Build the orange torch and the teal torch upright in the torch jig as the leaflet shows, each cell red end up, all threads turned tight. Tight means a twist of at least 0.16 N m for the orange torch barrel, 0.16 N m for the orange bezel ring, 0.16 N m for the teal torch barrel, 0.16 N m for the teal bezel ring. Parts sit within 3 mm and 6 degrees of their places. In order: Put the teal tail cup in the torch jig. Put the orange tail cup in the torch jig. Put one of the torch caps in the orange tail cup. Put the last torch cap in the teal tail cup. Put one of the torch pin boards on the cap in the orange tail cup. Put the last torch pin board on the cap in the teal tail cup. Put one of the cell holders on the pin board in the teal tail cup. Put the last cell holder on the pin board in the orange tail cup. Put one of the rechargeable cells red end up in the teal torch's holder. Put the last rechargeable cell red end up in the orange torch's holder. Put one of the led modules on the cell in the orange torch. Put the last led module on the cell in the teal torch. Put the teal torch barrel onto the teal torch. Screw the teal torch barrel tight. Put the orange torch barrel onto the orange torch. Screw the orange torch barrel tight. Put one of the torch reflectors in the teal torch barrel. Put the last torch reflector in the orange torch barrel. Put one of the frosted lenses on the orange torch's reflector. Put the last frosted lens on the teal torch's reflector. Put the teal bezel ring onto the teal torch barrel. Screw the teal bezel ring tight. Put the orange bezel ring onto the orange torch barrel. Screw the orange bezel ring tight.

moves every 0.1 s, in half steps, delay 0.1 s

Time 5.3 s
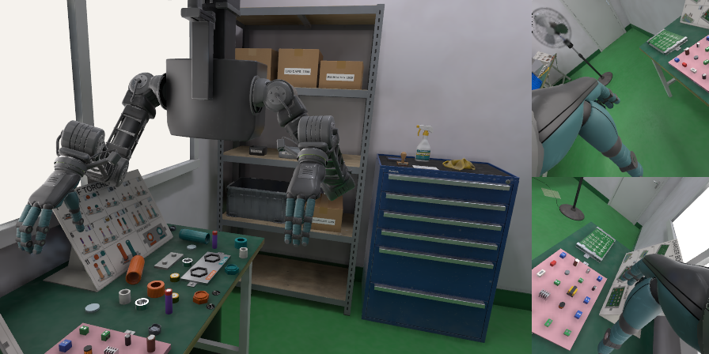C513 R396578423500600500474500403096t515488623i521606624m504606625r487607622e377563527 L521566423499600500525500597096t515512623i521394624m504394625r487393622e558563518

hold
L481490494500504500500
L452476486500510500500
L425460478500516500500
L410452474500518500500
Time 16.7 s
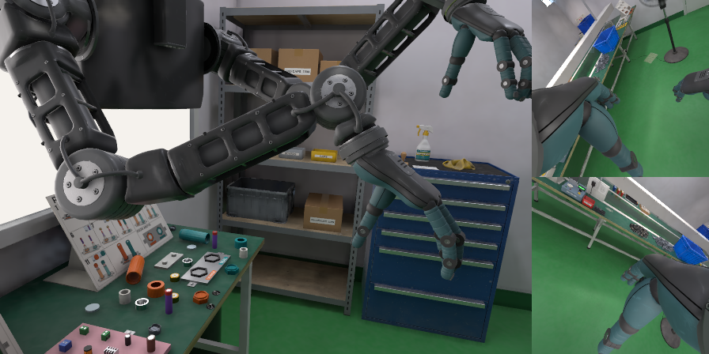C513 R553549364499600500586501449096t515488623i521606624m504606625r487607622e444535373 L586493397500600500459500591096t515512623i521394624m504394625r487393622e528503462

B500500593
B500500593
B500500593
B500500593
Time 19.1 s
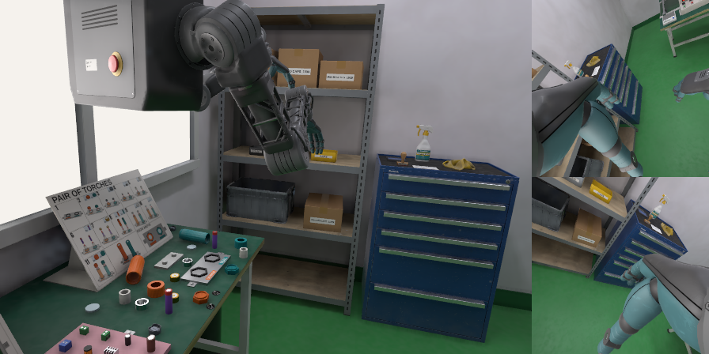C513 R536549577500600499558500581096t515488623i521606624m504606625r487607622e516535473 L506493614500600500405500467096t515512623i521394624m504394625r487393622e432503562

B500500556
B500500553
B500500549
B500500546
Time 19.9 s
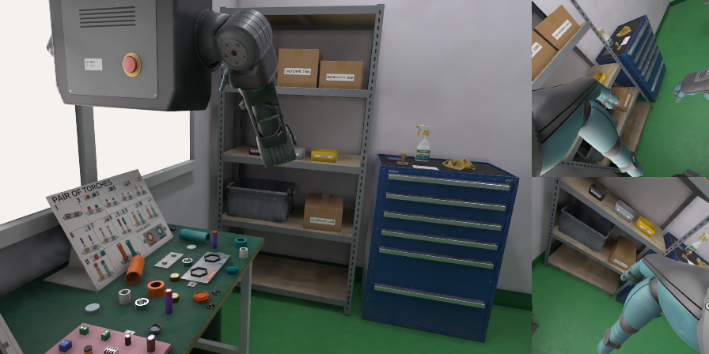C513 R501549602500600500535500594096t515488623i521606624m504606625r487607622e509535496 L463493629500600500418500443096t515512623i521394624m504394625r487393622e405503560

B500500528
B500500524
B500500520
B500500516
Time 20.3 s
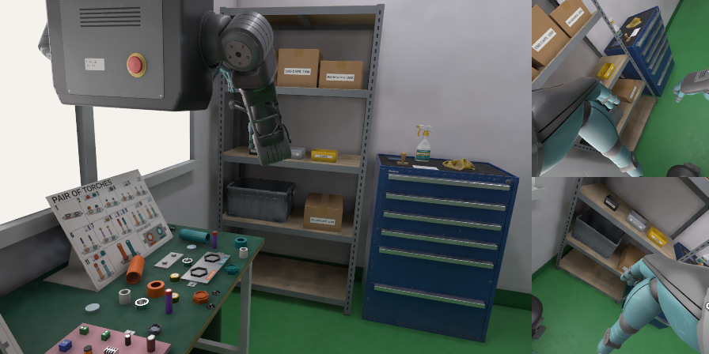C513 R492549606500600500529500596096t515488623i521606624m504606625r487607622e507535501 L452493631500600500421500438096t515512623i521394624m504394625r487393622e400503558

B500500513
B500500509
hold
hold
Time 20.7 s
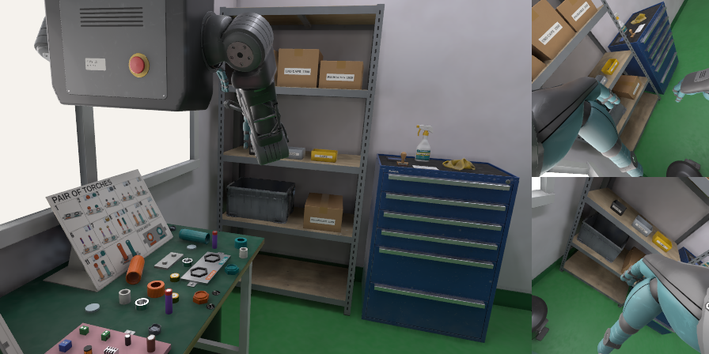C513 R487549608500600500525500597096t515488623i521606624m504606625r487607622e505535504 L446493632500600500424500435096t515512623i521394624m504394625r487393622e396503557

hold
hold
Ri501500500r500492501
Ri502500500m501500500r500462496
Rm502500500r502437471
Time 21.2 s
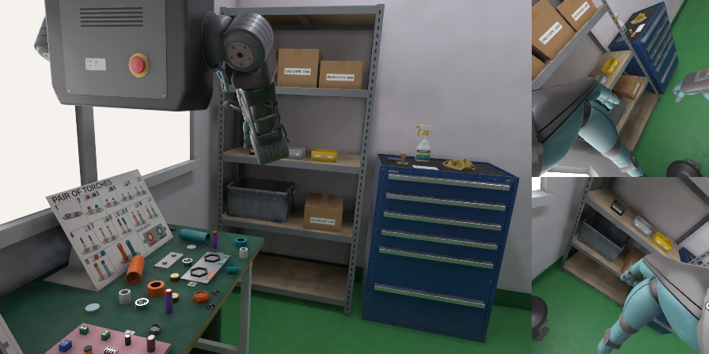C513 R487549608500600500525500597096t515488623i522605624m504606625r487601622e505535504 L446493632500600500424500436096t515512623i521394624m504394625r487393622e396503557

Ri502500500m502500500r502447450
Rr503473454
Rr501495473
hold
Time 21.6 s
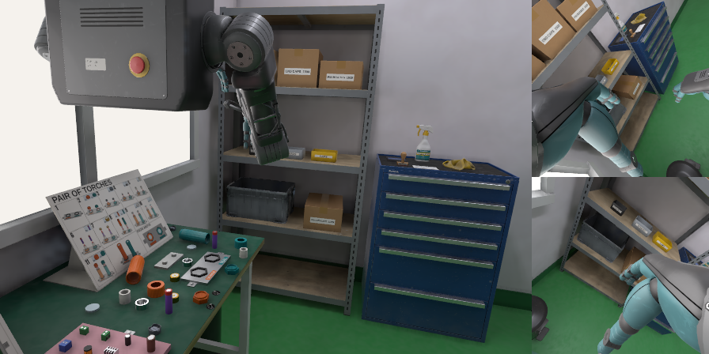C513 R487549608500600500525500597096t515488623i524605624m506606625r490540573e505535504 L446493632500600500424500436096t515512623i521394624m504394625r487393622e396503557

Rr500501495
R498510485500498500500t500511501i500485501m500488500e514506487
R498528458500496500500t500512501r500500499e542514464
R495548430500494500500t500514501i500487500m500488500e555524439
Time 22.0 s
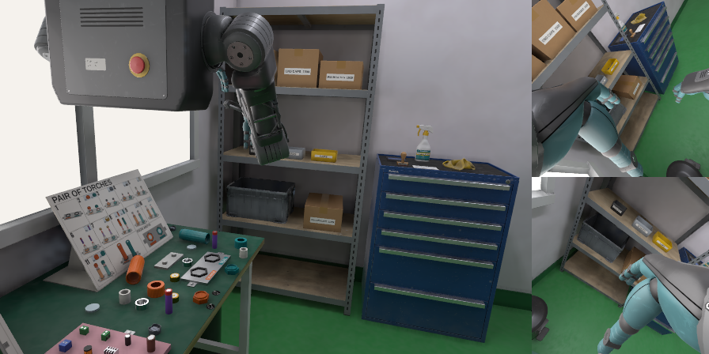C513 R487550607500600500525500597096t515490624i524602625m506604625r490541566e506535503 L446493632500600500424500436096t515512623i521394624m504394625r487393622e396503557

R494560413500492500500t500512500i500490500m500488500
R491564408500492500500t500513500i500490500m500488500
R492566406500492500500t500505500i500495500m500489500
R494566407500492500500t500504500i500496500m500495500
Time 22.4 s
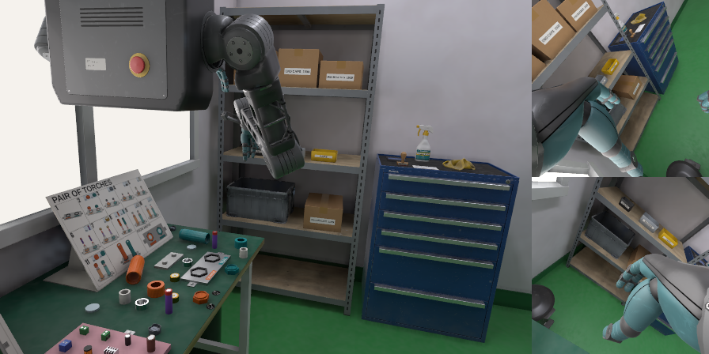C513 R485562589500600500520500598059t515509624i524582626m506585625r490540566e517543483 L446493632500600500424500436096t515512623i521394624m504394625r487393622e396503557

R494566407498492501500t500503500
R492566406498492501500t501518498i499491499m500493498r500500498
R494566407500492500500t500505500i500497500m500497500r500500499
R494566407500490500500t500498500i500502500m500501500r500500501
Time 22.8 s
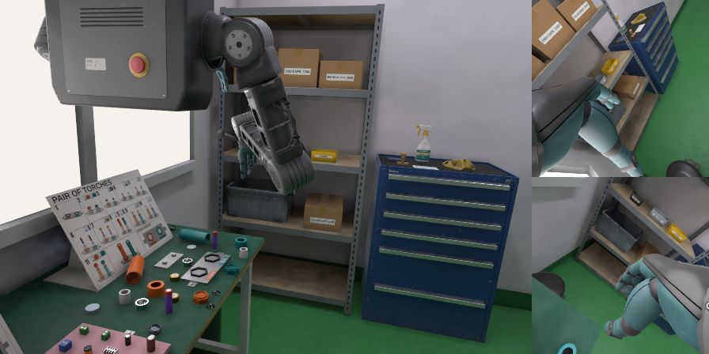C513 R484574572500600500515500599049t515515624i524579625m506580625r490540566e520546468 L446493632500600500424500436096t515512623i521394624m504394625r487393622e396503557

R492566406500490500500r500500501e529490408
R494564407500492500500m500502500e527484412
R494564407500492500500e524480415
R492566406500492500500e520476418
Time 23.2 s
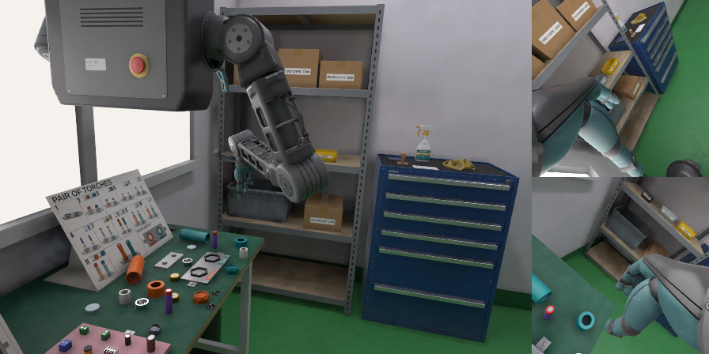C513 R483589550500600500507500600052t515514624i524580625m506581625r490540566e527544444 L446493632500600500424500436096t515512623i521394624m504394625r487393622e396503557

R492566406500492500500e516472423
R494566407498492499500e513470427
R494566407499492502500
R494566407499492502500
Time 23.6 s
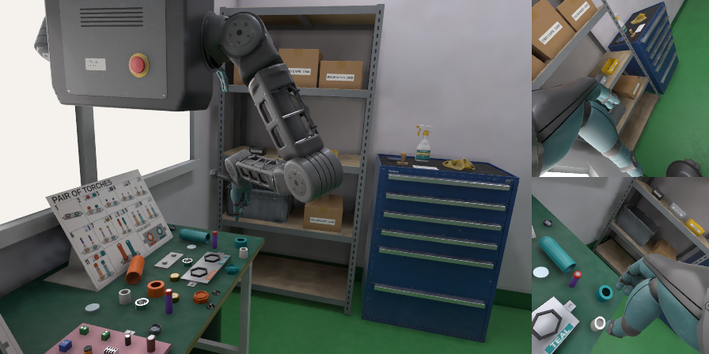C513 R481603530500600500501500600052t515513624i524580625m506580625r490540566e529538428 L446493632500600500424500436096t515512623i521394624m504394625r487393622e396503557

R494566407500492500500
R494562421500492500500
R495560444500494500500
R498544472
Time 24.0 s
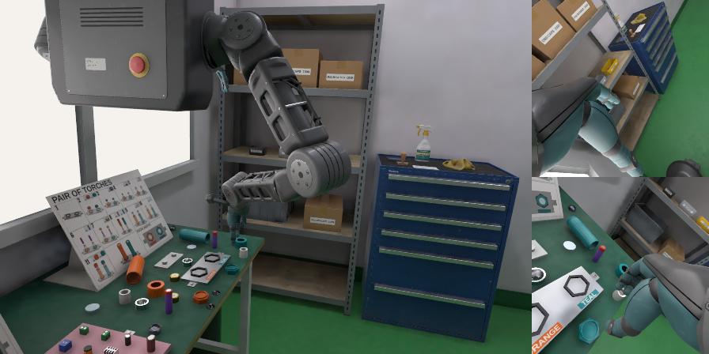C513 R480616513500600500496500600052t515513624i524580625m506580625r490540566e528533418 L446493632500600500424500436096t515512623i521394624m504394625r487393622e396503557

R498522491
hold
hold
hold
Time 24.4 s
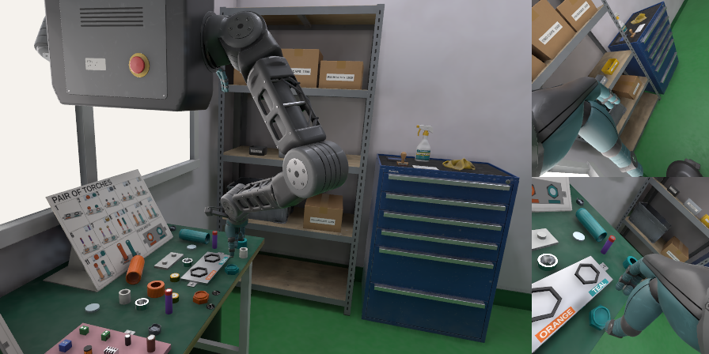C513 R479620510500600500495500600052t515513624i524580625m506580625r490540566e527533417 L446493632500600500424500436096t515512623i521394624m504394625r487393622e396503557

R500518500
R501536498
R499544498
R498542499
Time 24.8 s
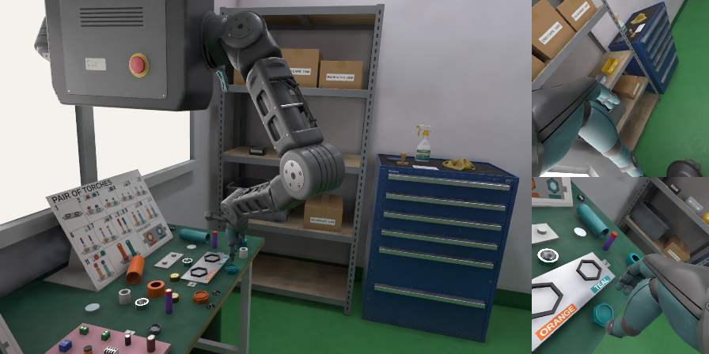C513 R479626510500600500495500600052t515513624i524580625m506580625r490540566e525535418 L446493632500600500424500436096t515512623i521394624m504394625r487393622e396503557

R500536500
R500532500
R500530500
R500528500e495508511
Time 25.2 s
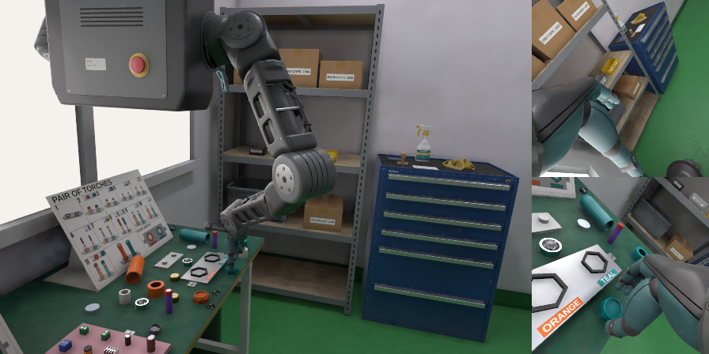C513 R479633510500600500495500600052t515513624i524580625m506580625r490540566e521538419 L446493632500600500424500436096t515512623i521394624m504394625r487393622e396503557

R500516500e502504509
Re501502504
hold
R500500500
hold
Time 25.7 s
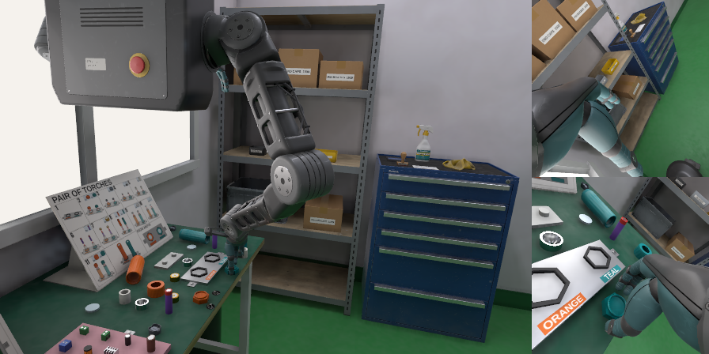C513 R479635510500600500495500600052t515513624i524580625m506580625r490540566e521538420 L446493632500600500424500436096t515512623i521394624m504394625r487393622e396503557

R500504500
R500506500
R500508500
R501508502
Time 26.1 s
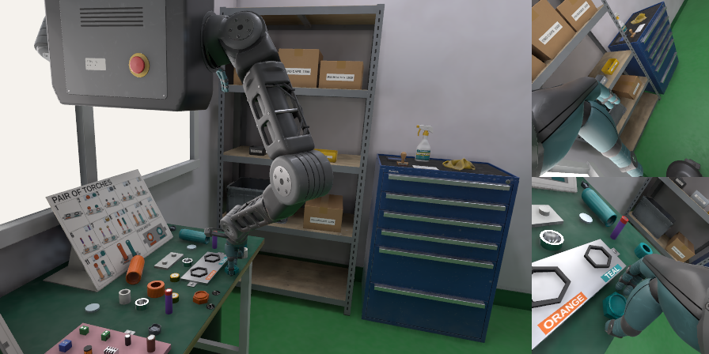C513 R479636510500600500495500600052t515513624i524580625m506580625r490540566e521539421 L446493632500600500424500436096t515512623i521394624m504394625r487393622e396503557

R500508500
R500508500
R501510498
R500500500
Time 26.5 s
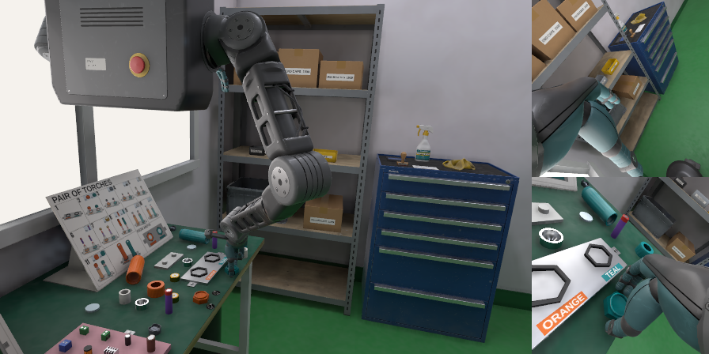C513 R479637511500600500495500600053t515512624i524580625m506580625r490540566e520539421 L446493632500600500424500436096t515512623i521394624m504394625r487393622e396503557

hold
hold
R501500498
hold
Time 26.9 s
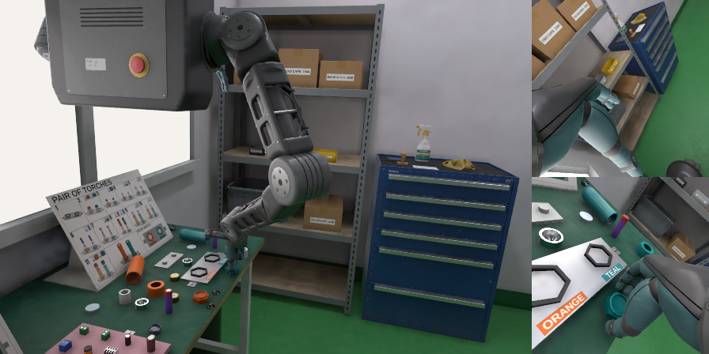C513 R479637510500600500495500600052t515513624i524581625m506580625r490540566e520539421 L446493632500600500424500436096t515512623i521394624m504394625r487393622e396503557

hold
R500498500t500506500i500495500m500495500
hold
R500496500i500495500
R500496500t500504500i500495500m500496500
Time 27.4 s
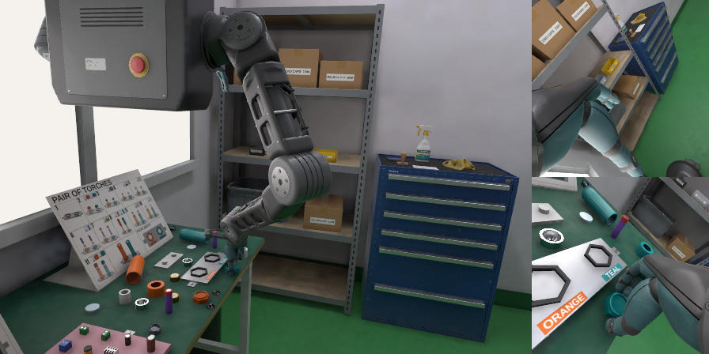C513 R479637510500600500495500600043t515518624i524576625m506576625r490540566e520539421 L446493632500600500424500436096t515512623i521394624m504394625r487393622e396503557

Rt500504500i500495500m500496500
Ri500495500m500496500
Rt500499500i500499500m500496500
Rt500504499i500498499m500499499
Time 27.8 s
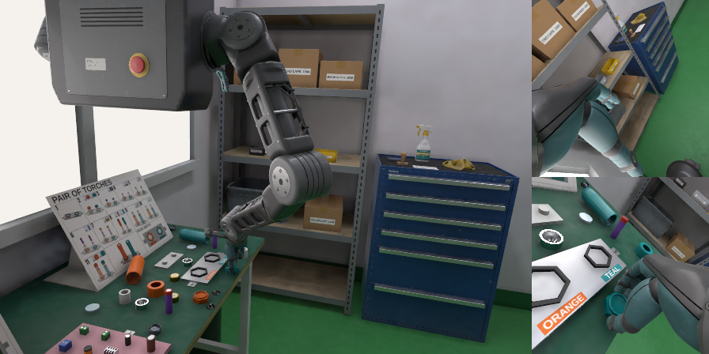C513 R479637510500600500495500600038t515519625i524572626m506572625r490540566e520539421 L446493632500600500424500436096t515512623i521394624m504394625r487393622e396503557

Rt501511498i499496499m500497499r500500497
R499494502500498500500t501516497i499494499m500496499
R491472510500490500500m500495499r500500497
R480450519500476500500i499492498m500493498r500500497
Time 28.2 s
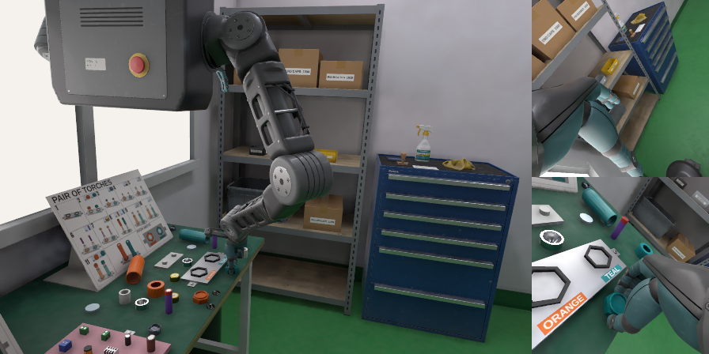C513 R479634511500600500492500600036t515522624i523572625m506573625r490540563e522538421 L446493632500600500424500436096t515512623i521394624m504394625r487393622e396503557

R460454538500454500500m500492498
R443472552500434500500r500500497
R435484560500426500500i500492499m500493498r500501497
R438490555498426499500e543498638
